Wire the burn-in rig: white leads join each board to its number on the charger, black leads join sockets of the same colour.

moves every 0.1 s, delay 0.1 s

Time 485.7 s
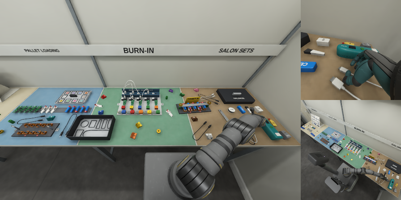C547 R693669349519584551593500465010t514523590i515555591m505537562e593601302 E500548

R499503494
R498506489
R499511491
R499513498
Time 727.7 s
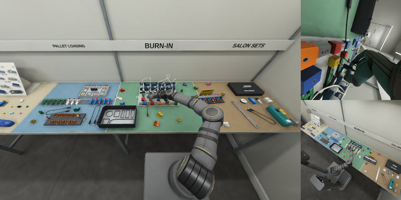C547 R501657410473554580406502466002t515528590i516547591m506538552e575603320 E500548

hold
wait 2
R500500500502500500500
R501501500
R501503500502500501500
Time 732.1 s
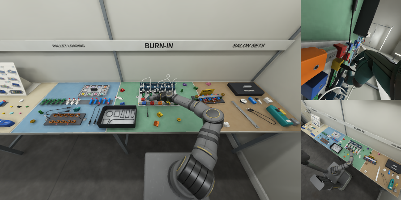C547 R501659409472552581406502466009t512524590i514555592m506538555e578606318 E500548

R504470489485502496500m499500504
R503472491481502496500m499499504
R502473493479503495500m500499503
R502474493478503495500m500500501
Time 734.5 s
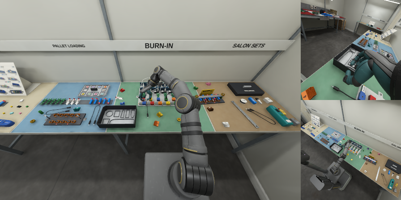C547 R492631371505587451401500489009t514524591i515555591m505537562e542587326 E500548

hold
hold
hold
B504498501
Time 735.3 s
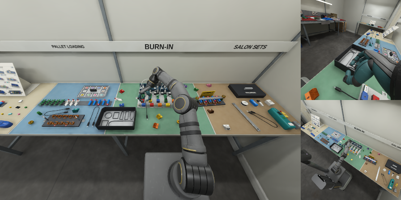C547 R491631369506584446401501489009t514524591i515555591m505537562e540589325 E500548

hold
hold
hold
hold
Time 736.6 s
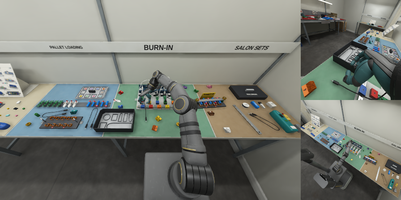C547 R491640369506584446401501489009t514524591i515555591m505537562e541591327 E500548

R500541500
R501535500
R501525500
R501517500
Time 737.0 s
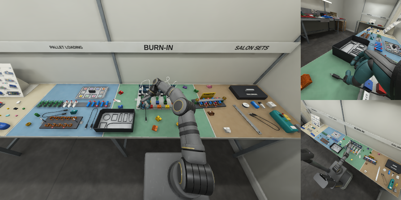C547 R491655369505584445401500490009t514524591i515555591m505537562e541598329 E500548

R501509500
hold
R500501500
hold
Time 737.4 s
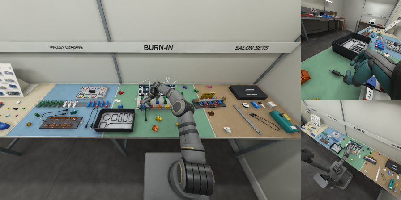C547 R491660369505584446401500490009t514524591i515555591m505537562e541600329 E500548

hold
hold
R502505494
R502512488
R502521481501500500500
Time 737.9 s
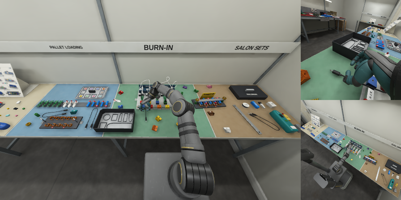C547 R491661368505584446401500490009t514524591i515555591m505537562e541600329 E500548

R502526478
R502527480
R503523486
R502518492
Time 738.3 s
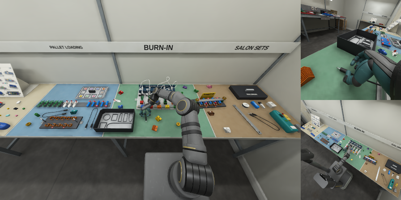C547 R492670361505584446401500490009t514524591i515555591m505537562e546597329 E500548

R501513495
hold
hold
R501500500
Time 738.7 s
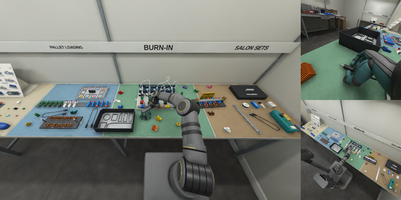C547 R492674359505584447401500490009t514524591i515555591m505537562e547599329 E500548

hold
hold
hold
hold
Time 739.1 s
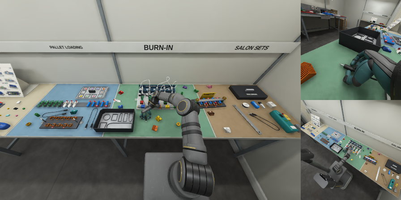C547 R492674359505584447401500490009t514524591i515555591m505537562e547599329 E500548

Rt500503500i500497501
Rt500504500i500496501
Ri500495500
Ri501494500
Ri501494500
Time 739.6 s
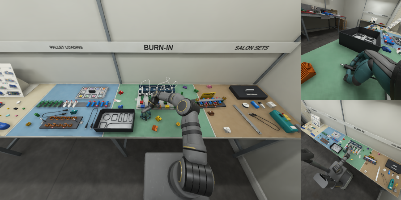C547 R492674359505584446401500490004t514528591i515551592m505537562e547599329 E500548

Rt500497499i500499499
Rt501504497i501495496m500500499
Rt502511494i502490493m500500497
Rt502514492i502488492
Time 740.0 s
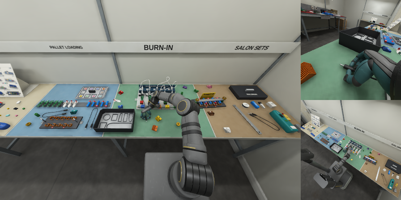C547 R492674359505584447401500490002t514527590i516548591m505537562e547599329 E500548

Rt502513494i502489494m500500497
Rt502514493i502487493m500500497
hold
Rt502515492m500500497
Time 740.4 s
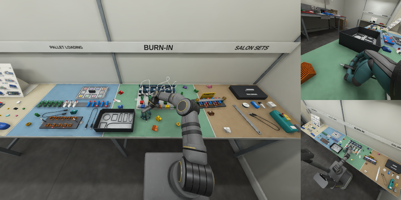C547 R492674359505584446401500490001t515528590i516547591m505537558e547599329 E500548

Ri503487492
hold
R500499500m500500498
R500497500
R500488500
R501476500502500500500m500501498
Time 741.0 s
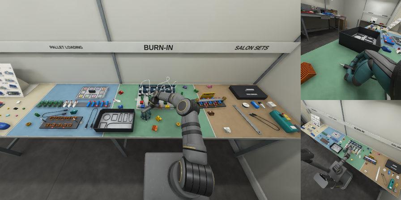C547 R492674359505584446401500490001t515529590i515547591m505537554e547599329 E500548

R501463499508500500500
R501455499515501501500
R504450499520502501500
R508451502522502501500
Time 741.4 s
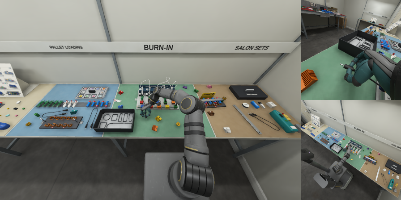C547 R492663359505589454400501490001t515529590i515547591m505538552e550588325 E500548

R516456507522502501500
R523462513522501501500
R530471520522502501500
R535479524522502501500
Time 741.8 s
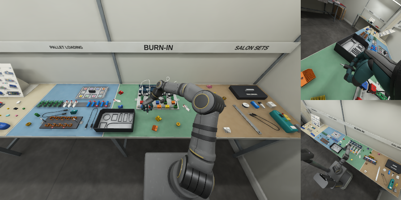C547 R496648363503598480400502493001t515529590i515547591m505538552e556571314 E500548

R538487526522502501500
R539491527522502501500
R540493527522502501500
R539494527522502501500
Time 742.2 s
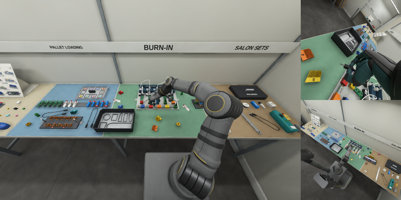C547 R509642372502600507400502496001t515529590i515547591m505538552e562565306 E500548

R540496527523502501500
R540500527523502501500
R540506527522502501500
R538515527519502501500i503485491
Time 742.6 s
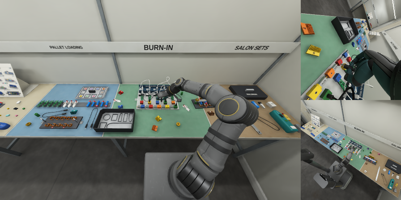C547 R523640383501594534400501499001t515529590i515547591m505538552e569565301 E500548

R533527524512501501500
R526536520
R517537513
R509532507
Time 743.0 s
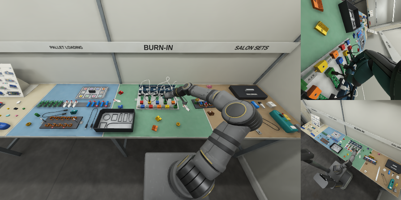C547 R535648392500587550400500500001t515529590i516547592m505538552e578573302 E500548

R504522503
R501514501
R501508500
hold
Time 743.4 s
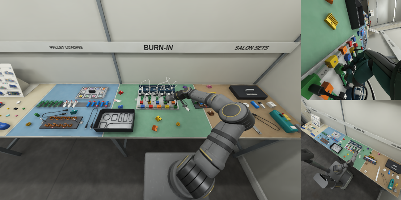C547 R537657394500587550400500500001t515529590i516547592m505538552e580580306 E500548

hold
R500500500
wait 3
R500500500501500500500
R500500498506500501500
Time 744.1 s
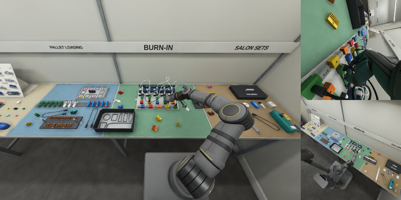C547 R538659394500587550400500500001t515529590i516547592m505538552e581580306 E500548

R500499496511500501500
R500499494515500502500
R500499494517500501500
R500500494517500502500
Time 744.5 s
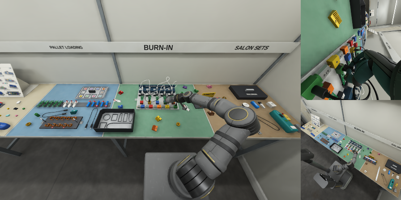C547 R537658393499579561400499500001t515529590i516547592m505538552e585582302 E500548

R500500494517500502500
R500500494517500502500
R500500493517500501500
R499500493517500501500
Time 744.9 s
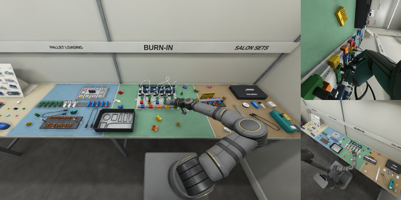C547 R537658391498565576400497500001t515529590i516547592m505538552e594590295 E500548

R499501494516500502500
R499502496511500501500
R500502498506500501500
R500502500
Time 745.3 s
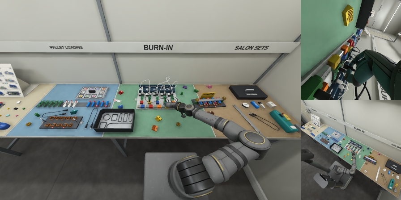C547 R537658390497551586400496500001t515529590i516547592m505538552e601604288 E500548

hold
hold
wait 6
R500500500500500501500
R500500500501500502500
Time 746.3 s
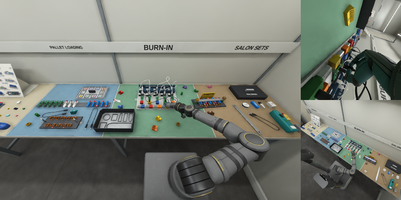C547 R537658390497550587400495499001t515529590i516547592m505538552e602605288 E500548

R500502500
R500504500
R500504500
R500504501
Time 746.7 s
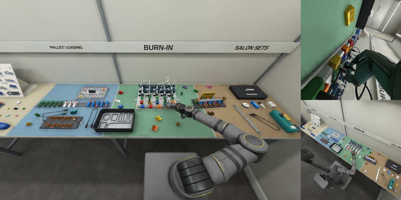C547 R537659389496549587400493499001t515529590i516547592m505538552e602608287 E500548

R500504501
R500505500
R500505500
R500506500
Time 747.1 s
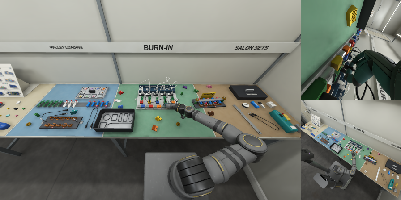C547 R537660390496549587400493499001t514529590i516547592m505538552e602609287 E500548

R500506501
R500506501
R500504501
hold
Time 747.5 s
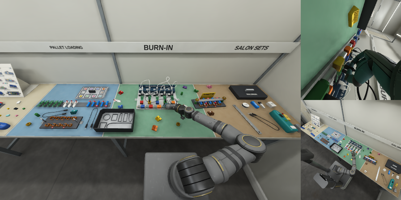C547 R537662390496549587400493499001t513529590i516547592m505538552e602610287 E500548

hold
hold
hold
hold
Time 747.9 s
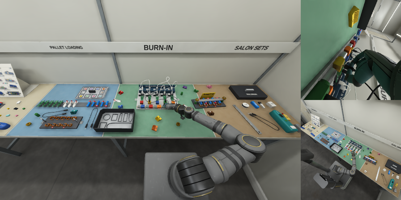C547 R537662390496549587400493499001t513529590i516547592m505538552e602610288 E500548

hold
R500502500t503513493i503487492
R500501501t501506497i501494497
R500500501t500499500i501500500
R500499501i500501500
R500497501t500498500i500502500
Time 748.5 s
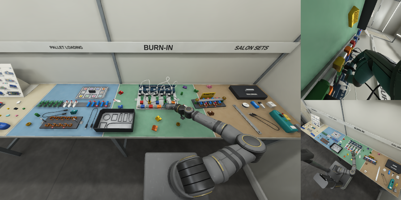C547 R537662390496549587400493499002t513528590i516547592m505538552e602610287 E500548

R500494501t500498500i499502500
R499491501t500496500i499505500m500500501
R499490500t501496500i499506499m500499504
R500491500t501498500m500500505
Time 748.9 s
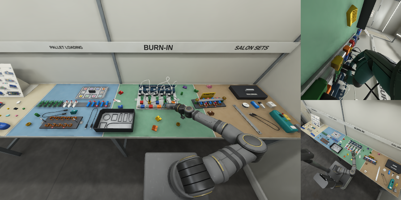C547 R537660390496549587400493499006t513525590i515551592m505538552e602609287 E500548

R501493500t501500500i500502500m500500505
R500496501t501501500m500500505
Rm500500504
Rm500499504
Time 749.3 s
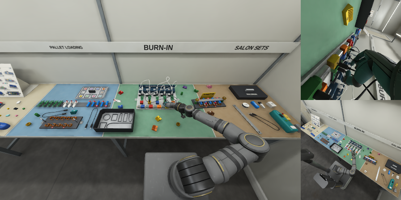C547 R537657390496549587400493499010t514524590i515555592m505537559e602607287 E500548

hold
hold
R501499501t500504500i500495500
hold
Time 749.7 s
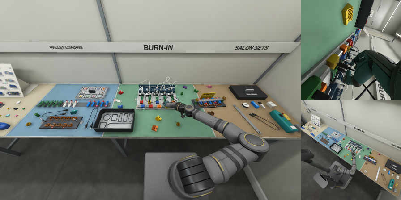C547 R537657390496549587400493499009t514524590i515555592m505536562e602607287 E500548

Rt500504500i500495500
Ri501495500
Ri501495500
Rt500501500i501495500
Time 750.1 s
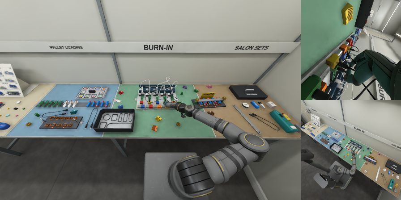C547 R537657390496549587400493499001t515528590i515549592m505536562e602606287 E500548

Rt500503500i500495499
Rt500504500i500496499
Rt500501500i500499500
Rt500502499i500497499m500500499
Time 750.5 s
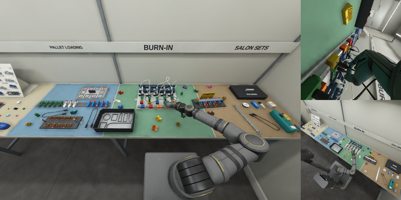C547 R537657390496549587400493499000t514530591i516545592m505536562e602606287 E500548

Rt501504498i501495497m500500497
hold
Ri501495497m500500497
Rm500500497
R500501500
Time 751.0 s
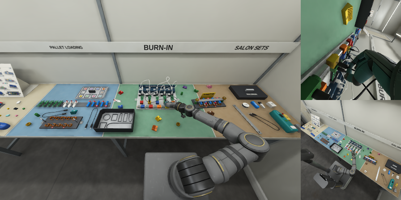C547 R537657390496549587400493499000t515530590i516544592m505536559e602606287 E500548

R501503500m500500497
R501504500
R501505500
R500506500m500501498
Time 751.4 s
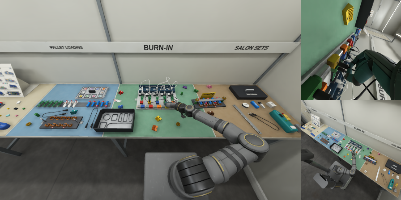C547 R537658390496549587400494499000t514530590i516544592m505536556e602607287 E500548

R500507501
R500508501500500500500
R501508501
R501508501
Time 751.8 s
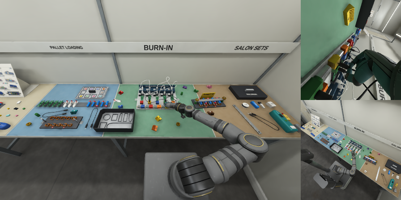C547 R537658390496548587400494499000t514531590i516544591m505537554e602608288 E500548

hold
hold
hold
hold
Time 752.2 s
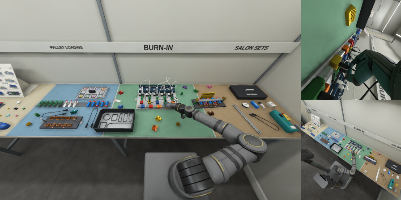C547 R537659390496549587400494499000t514531590i516544591m505537554e602608288 E500548

R500504501
R500505501
hold
R501505501
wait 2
R501503501t501503499i500496499
R500502501t501499500i500502500m500500502
R500500501t501495500i499508500m500499506
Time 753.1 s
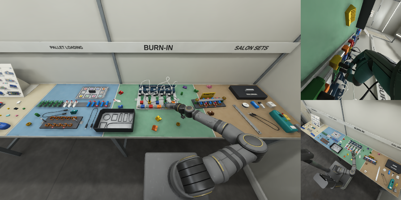C547 R537659390496549587400494499000t514531590i516544591m505537554e602609288 E500548

R500498501t501493501i499510500m500499504
R500497500i499509500
R500495499i499504500m500500502
R500489494t500499500m500500504
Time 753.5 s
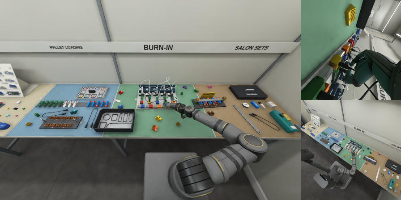C547 R537659390496549587400494499007t515525591i515554591m505536558e602608287 E500548

R500482489
R500476485496499501500
R501474486492499503500
R501476489486499506500
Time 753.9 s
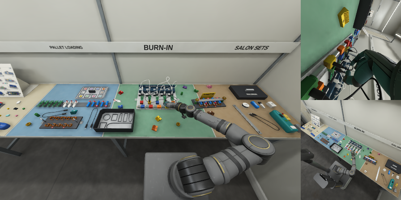C547 R537654386496550587400493499009t515524591i514555591m505536562e602603284 E500548

R501480492482499508500
R501482495480499508500
R501482496479499508500
R501482496478499507500
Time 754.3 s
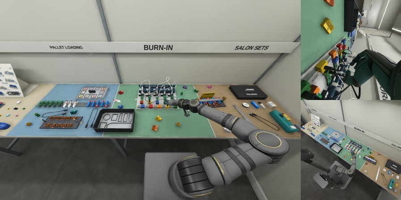C547 R537646383490565575401485500009t515524591i514555591m505536562e599589283 E500548

R500482496478500507500
R498482497478501507500
R496482498479502506500
R493483500479502506500
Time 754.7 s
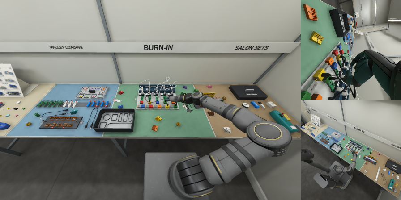C547 R537640380484582555403477505009t515524591i514555591m505536562e593578286 E500548

R490485502478502505500
R486487504478502505500
R483489506478503504500
R481491507478504504500
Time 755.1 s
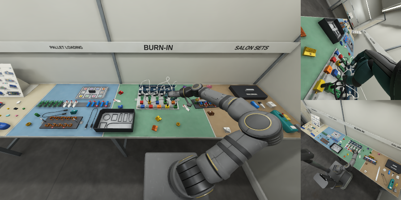C547 R534635380479592532405473514009t515524591i514555591m505536562e585572292 E500548

R480493508478504503500
R479495510478505503500
R478496511478505502500
R476498512478505502500
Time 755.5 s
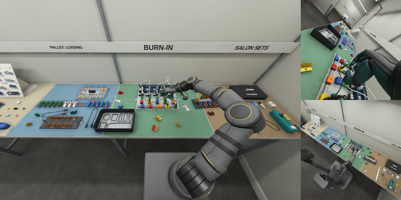C547 R526632382476597507407475526009t515524591i514555591m505536562e578572301 E500548

R475498512479505501500
R473499513479505500500
R472499514479505500500
R469500516478505499500
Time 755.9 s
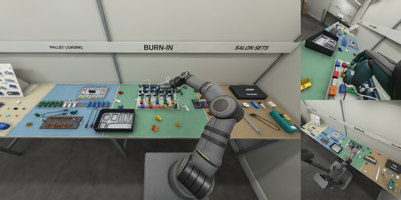C547 R517632385474595483409482538009t515524591i514555591m505536562e569576311 E500548

R468500516478504499500
R468500516480502498500
R472500513484501497500
R481500508490500498500
